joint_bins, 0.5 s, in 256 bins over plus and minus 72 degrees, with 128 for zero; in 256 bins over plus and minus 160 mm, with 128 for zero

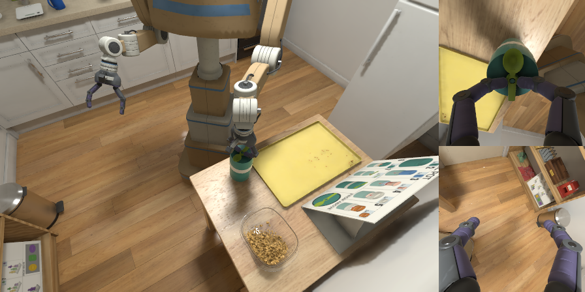R joints -13 -6 3 124 27 -70 38, 379 -340 217, 61 -13 -78, 19 -93 31, 106, tips 0 -62 146, 0 61 147. L joints 30 -2 -14 68 21 -101 59, 441 238 158, -5 3 -100, -39 -92 -1, 13, tips 0 16 129, 0 -14 130. Torso joints 662. Base. Camera 871 262 805, -56 -15 -82, -23 97 -2

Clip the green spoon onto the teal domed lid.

128 129 127 128 129 128 128 215 128 128 128 128 128 128 129 127 129 124 128 131 128 0 128 128 128 128 128 128 128 128 128 128
